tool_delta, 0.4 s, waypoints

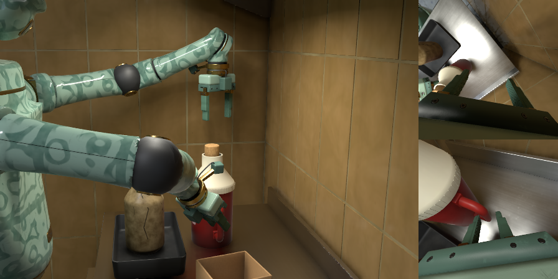R 26 441 1057, 46 74 49, 73 0 -68, 34. L 25 217 1349, 0 100 0, 72 0 70, 83. Base. Camera 534, 0 21 98, 100 -1 0

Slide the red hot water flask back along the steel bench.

R500500523500500500500 L500500500 B500500500
